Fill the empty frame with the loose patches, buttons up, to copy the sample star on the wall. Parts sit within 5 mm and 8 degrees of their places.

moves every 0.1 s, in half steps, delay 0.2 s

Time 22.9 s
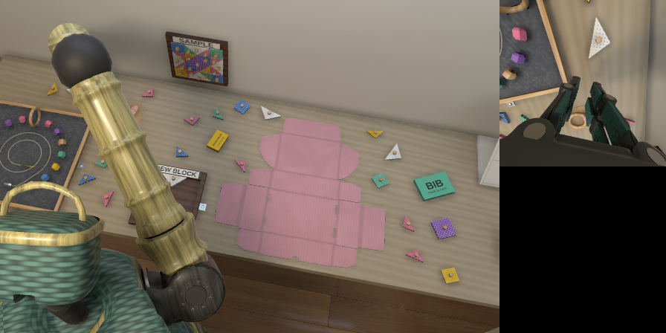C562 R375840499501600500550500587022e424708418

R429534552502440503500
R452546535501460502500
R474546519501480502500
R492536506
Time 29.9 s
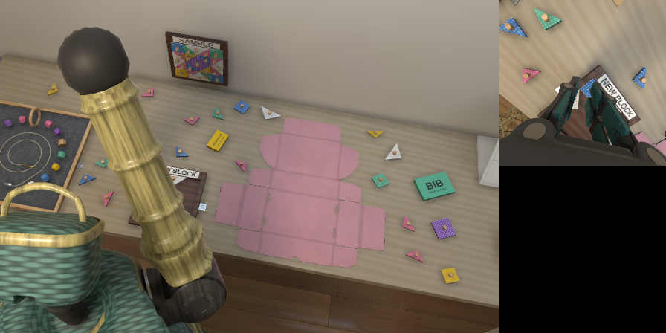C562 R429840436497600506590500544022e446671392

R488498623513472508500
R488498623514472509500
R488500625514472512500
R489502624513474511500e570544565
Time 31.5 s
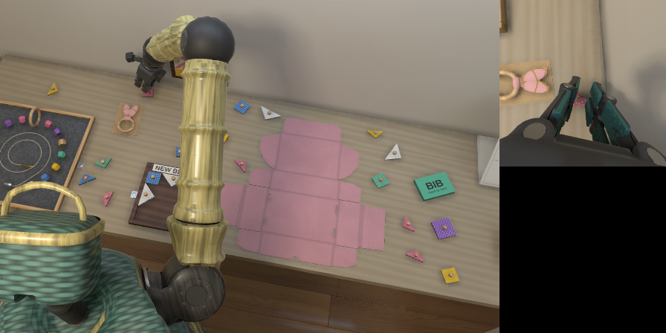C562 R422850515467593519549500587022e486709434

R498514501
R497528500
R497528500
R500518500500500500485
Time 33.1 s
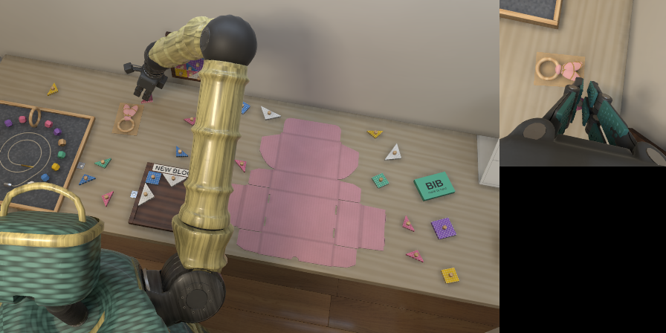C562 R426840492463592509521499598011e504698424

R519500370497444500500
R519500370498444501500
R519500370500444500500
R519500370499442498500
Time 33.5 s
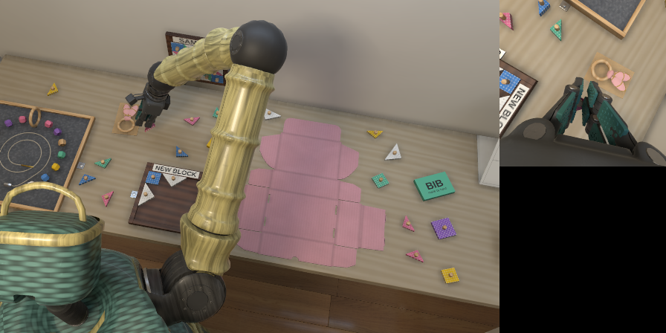C562 R430840464463593494481499598011e518697419

R519500370497444500500
R518506373497446500500
R518514380499450498500
R515530402499460498500
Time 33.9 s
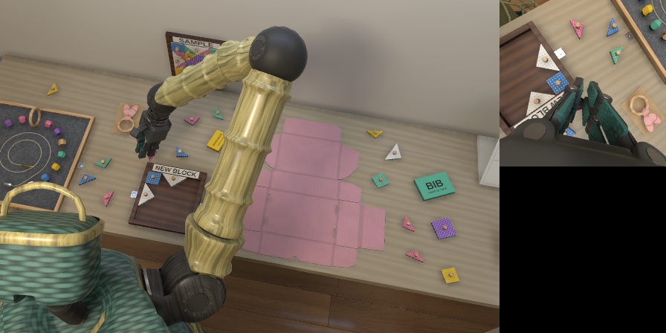C562 R434840437468593480443498582011e525696415

R510542433497474500500
R507544465497486500500
R502536489
R499520498
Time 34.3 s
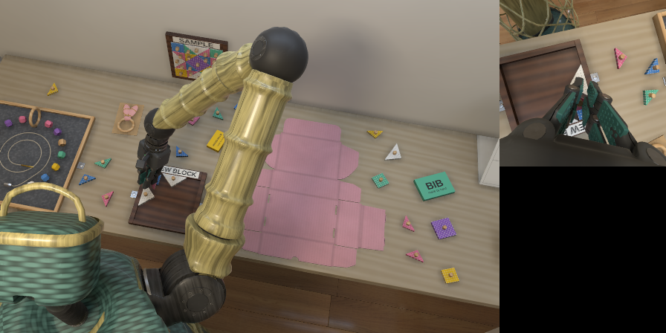C562 R437847418475593472424499565011e522698419

hold
hold
hold
R499506498
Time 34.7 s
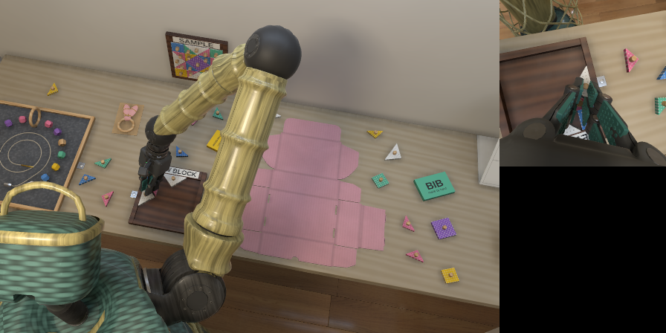C562 R437850418476593472424500565011e521700420

R499514498
R497514500
R495510504
R494506505
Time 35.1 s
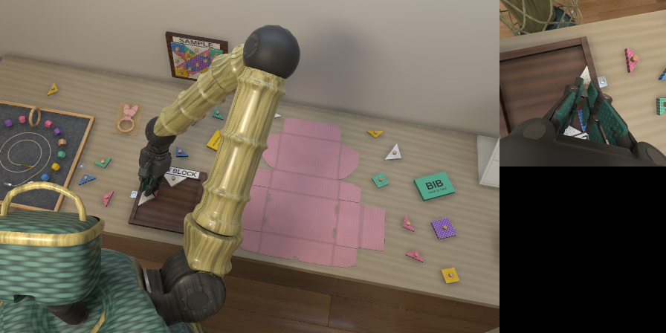C562 R437852418476593472424500565011e519701422

R494504505
R495500504
hold
R499500498
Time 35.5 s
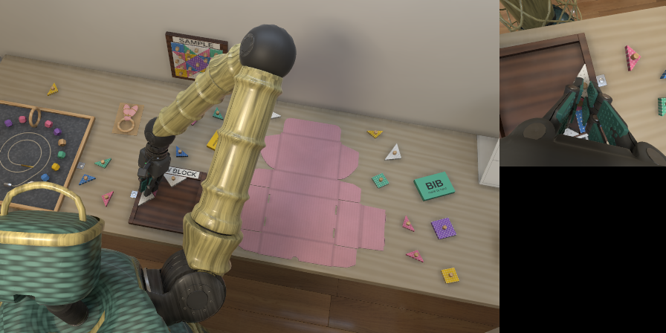C562 R436854419476593472424500565011e518702423

hold
R499500498500500500510
R500500500500500500505
hold
hold
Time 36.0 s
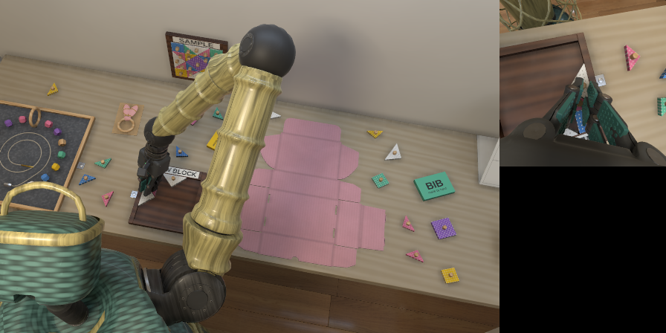C562 R435854419475593472424500565015e518702423

R499496498
R497476500
R491452504500496500506
R461438518500478500500e498484487
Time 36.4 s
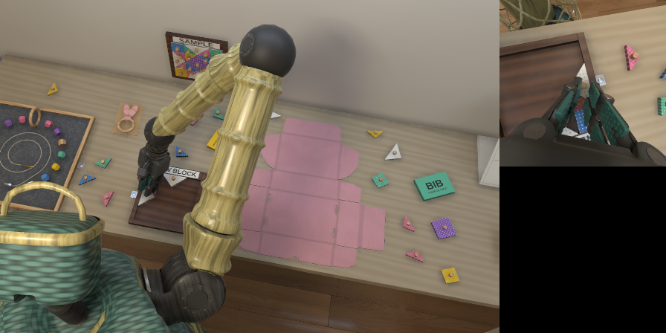C562 R435853419476593472424500565016e519701422

R430440536500454500500
R403462551500430500500
R392484559500412500500
R388500560499406498500
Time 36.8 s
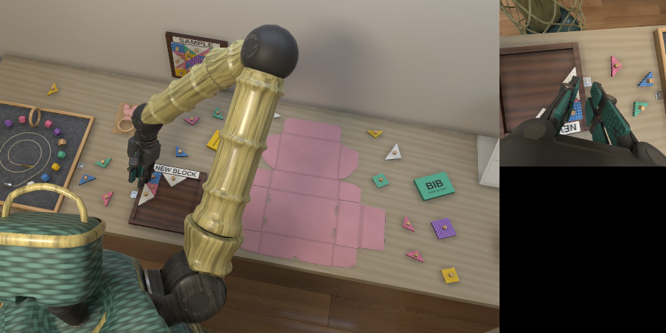C562 R425841424483593467411499545022e514701424

R391512558500410500500
R410528546500428500500
R435542533500450500500
R464546519500474503500
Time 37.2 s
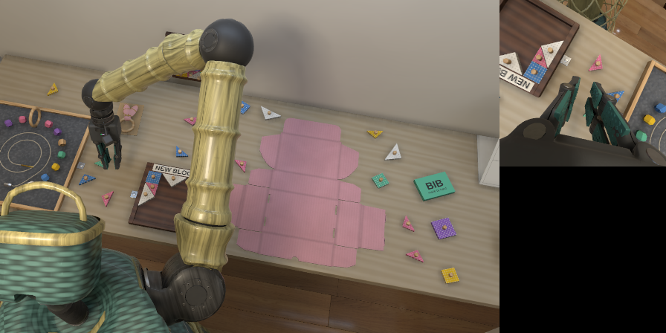C562 R403841436507593464402500481022e488714436

R488538507
R500520500
hold
hold
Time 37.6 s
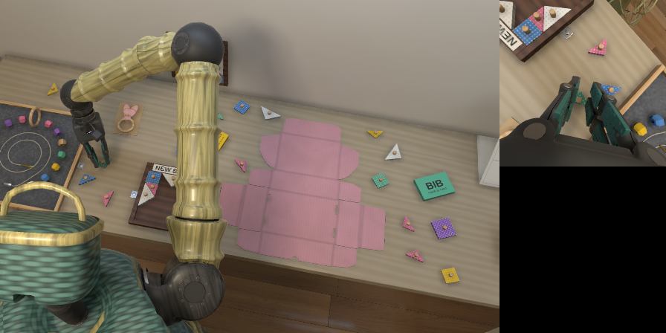C562 R396849440512593464406499465022e481720440

R498500501502500499500
hold
hold
R500516497
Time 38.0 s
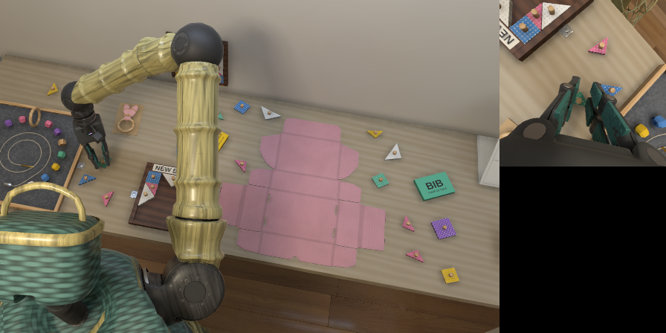C562 R396850440513593465406500465022e480720440

R500530497
R500528497
R499518498500500500485
R500508500
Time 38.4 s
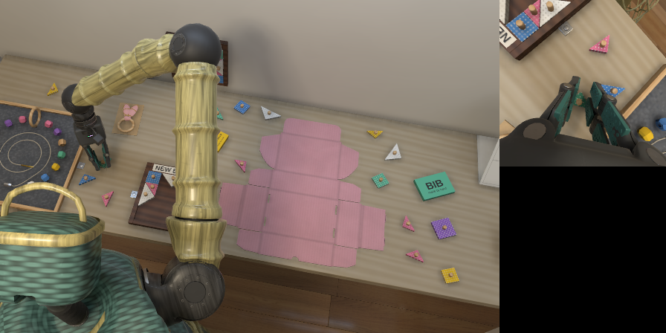C562 R396854440513593465406500465022e479722441

hold
R498500501
hold
hold
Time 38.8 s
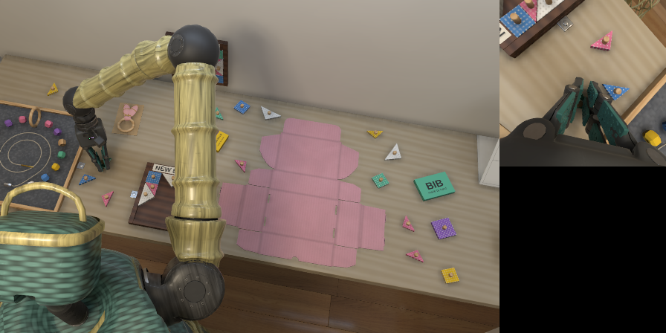C562 R396855440513593465406500465011e478723441

R500500500
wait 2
R502478499500502500500
R506454498500506500500
R529434489500520500500
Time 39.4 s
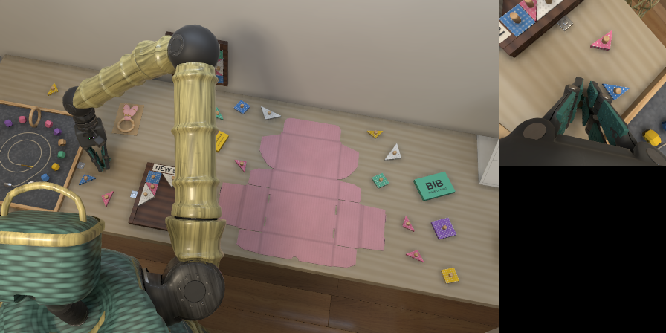C562 R396855440513593465406500465011e479722441

R556430479500538500500
R582448470498562501500
R600470464498582501500
R606490462497592500500
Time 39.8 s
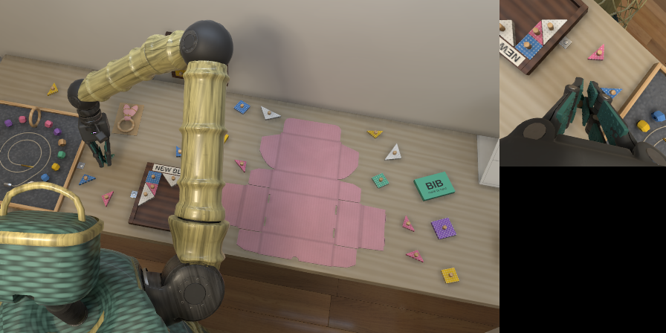C562 R404842437505593464401499486011e496710434

R606498462499592498500
R606506462499590498500
R601512465499584498500
R580528474499564498500
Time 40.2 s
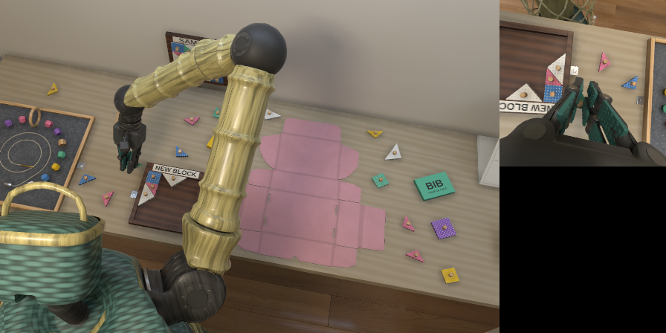C562 R427840429480593468414499551011e523700420

R554542483500540497500
R527544493500520497500
R509534498
R502520499
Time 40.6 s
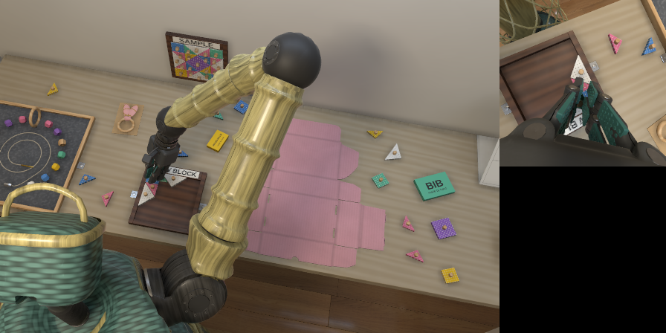C562 R443847424469593478442500582011e529697414

hold
hold
hold
hold
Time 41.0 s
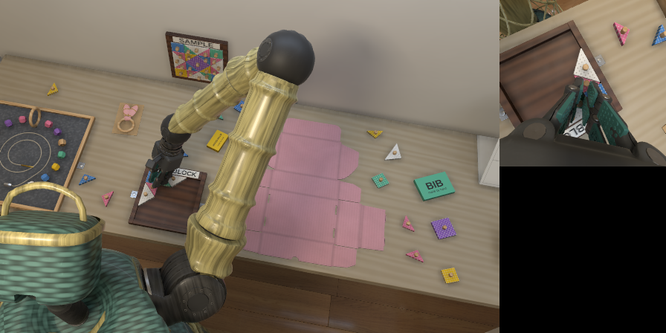C562 R443851424469593479443500582011e527698416

R499508498
R499514498
R498514501
R498510504
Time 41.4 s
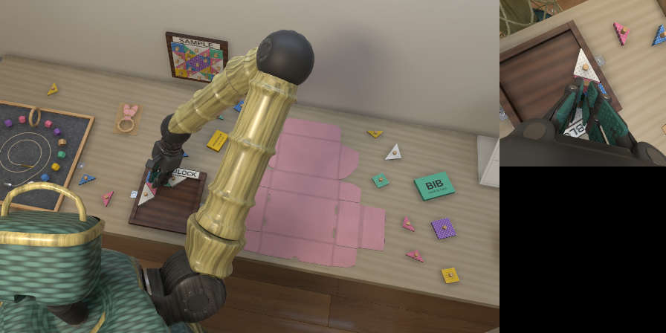C562 R443852424469593479443500582011e526699417

R499506506
R498504507
hold
hold
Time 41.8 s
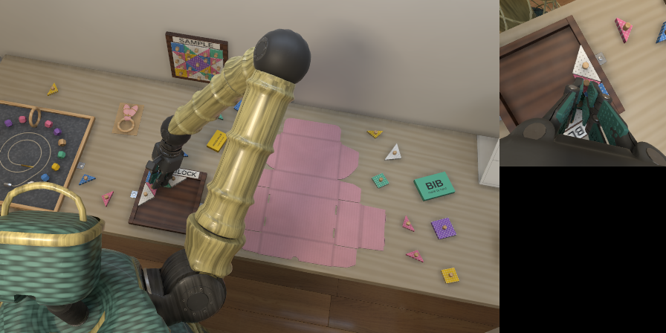C562 R443854425469593479443500582011e526700419

R500500500
hold
R500500500500498500510
R500500500500500500505
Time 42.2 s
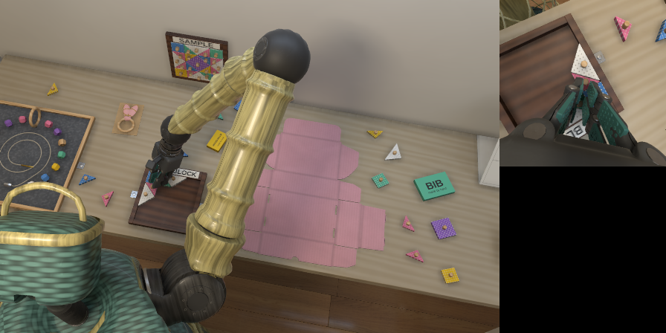C562 R443854425469593479443500582011e526701419

hold
hold
R499496498
R497476500
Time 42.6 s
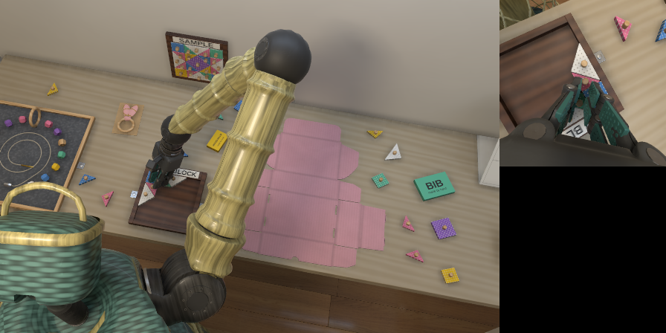C562 R443854425469593479443500582016e526701419

R494456505500500500506
R472440523500504500500
R444438546499512498500
R420456566499518498500
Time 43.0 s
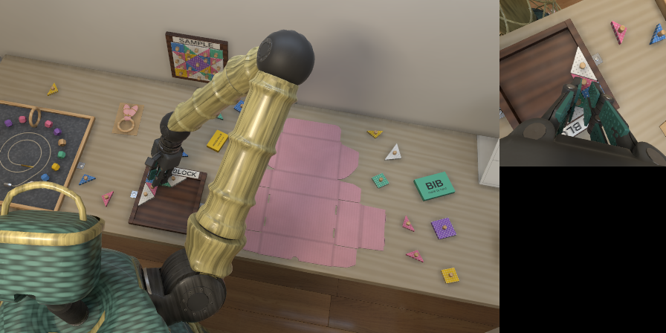C562 R442847426469593479443499582020e528697414

R406478579500522500500
R404494583500526500500
R403500584501528502500
R402502582501528502500
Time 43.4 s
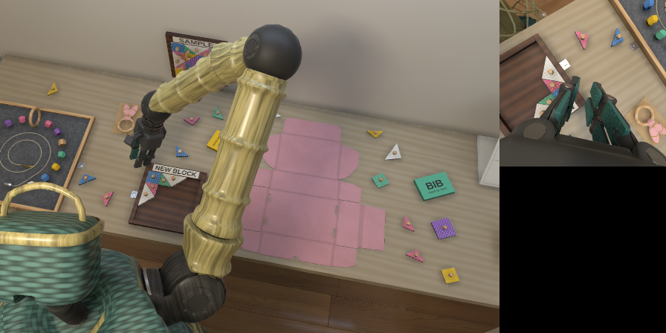C562 R425839441467593483455501589022e513695419

R403502581501526502500
R403500584501526502500
R403500584501528502500
R403500584503528500500
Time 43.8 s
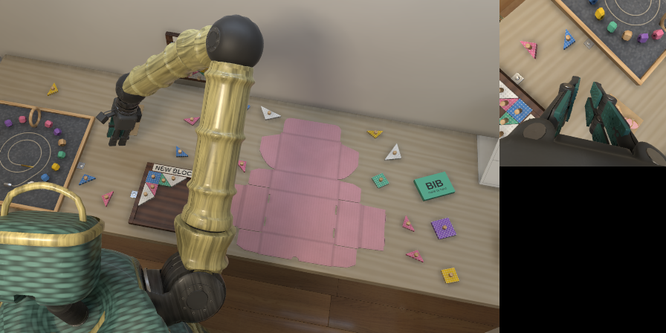C562 R404839458464593489474501596022e495698426

R403502584503528500500
R403502584501528502500
R403502584501528502500
R404502585503528500500
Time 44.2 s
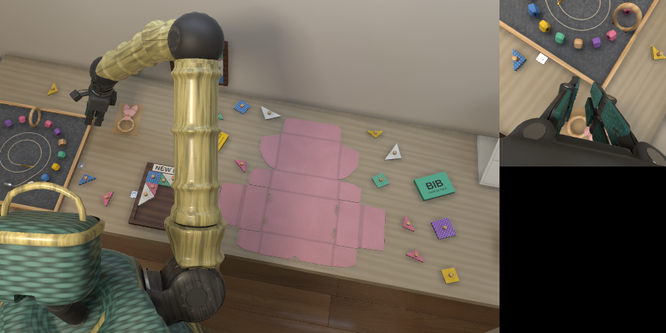C562 R383839476463593497493501600022e474703430

R404500583503526500500
R403500584504528502500
R405504584504528502500
R407508583503526500500
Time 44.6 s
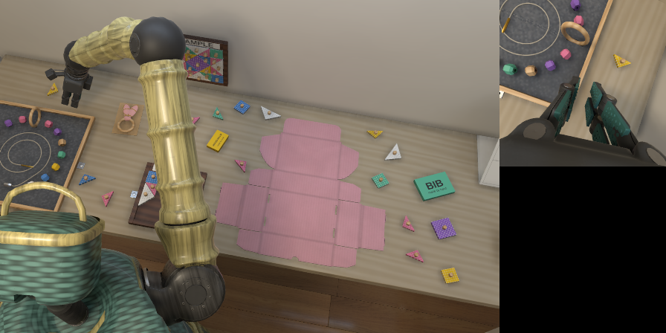C562 R363839494463593504513501599022e453711432

R411514578503524500500
R427528563503520500500
R450542544503512500500
R475544523
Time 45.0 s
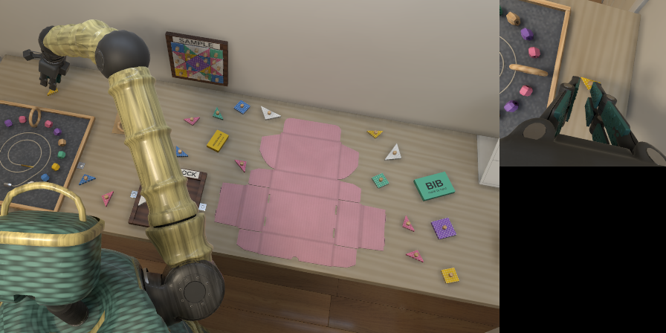C562 R343841510464593511530501595022e434725432

R493536510
R501520502501502502500
R502508499501502502500
hold
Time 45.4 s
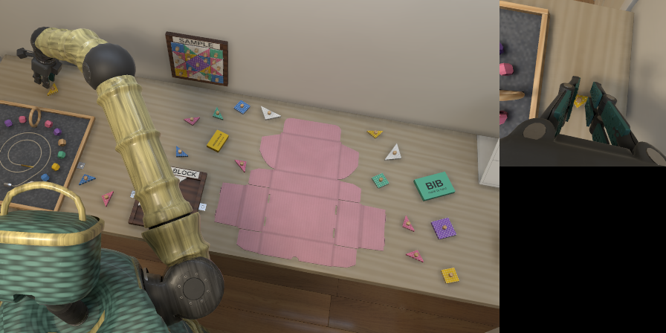C562 R338849515464593512534500594022e430732434

hold
R500516500
R498528501
R498530501
